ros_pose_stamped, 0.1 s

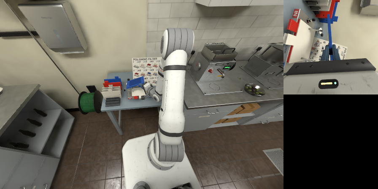R 564 5 1042, 87 39 -30, 20 27 94, 10. Base. Camera -2 132 1620, 62 -15 -77, -23 -97 0
pose: {position: {x: 0.5635, y: 0.0053, z: 1.0416}, orientation: {x: 0.379, y: 0.711, z: 0.468, w: 0.362}}
gripper: {position: 0.0096}
base: {forward: 0.0000, left: 0.0000, turn_left: 0.000}

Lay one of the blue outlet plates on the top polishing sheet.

pose: {position: {x: 0.5491, y: -0.0248, z: 1.0152}, orientation: {x: 0.373, y: 0.650, z: 0.552, w: 0.367}}
gripper: {position: 0.0000}
base: {forward: -0.0001, left: 0.0000, turn_left: 0.000}
